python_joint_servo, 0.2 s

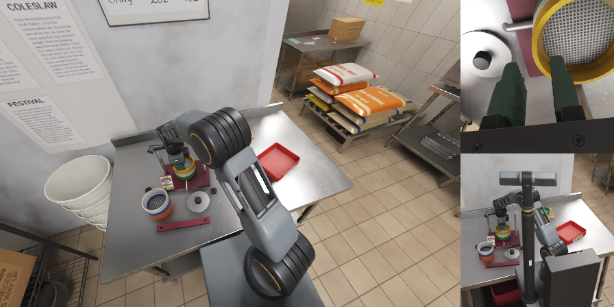R joints -24 36 91 0 52 -57, 520 204 155, 0 0 -100, 99 -16 0, 26. Torso joints 581. Base. Head -18 48. Camera 15 142 747, 63 -21 -75, -31 -95 0
arm.servo_j([-0.418, 0.624, 1.597, 0.002, 0.915, -0.995])
arm.gripper.move(0.026)
torso.move(0.581)
base.move(0.000, 0.000, 0.000)
head.move(-0.317, 0.843)

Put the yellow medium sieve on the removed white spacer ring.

arm.servo_j([-0.418, 0.635, 1.599, 0.001, 0.901, -0.995])
